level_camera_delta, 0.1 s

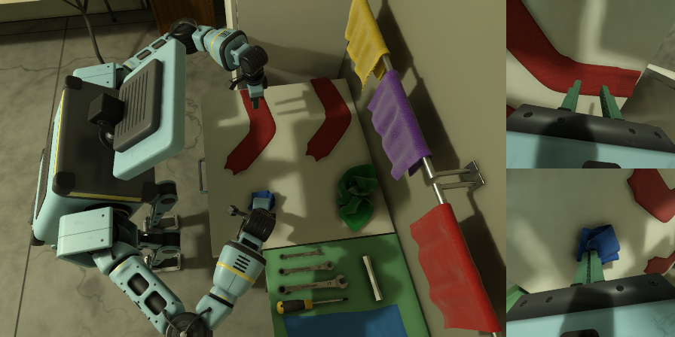R 17 1054 370, 5 87 50, 7 -50 86, 3. L -6 1016 784, 0 100 1, -19 -1 98, 36. Base. Camera 1212, -1 90 45, 100 1 0

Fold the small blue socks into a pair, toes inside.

R499506499500502500497 L500500500
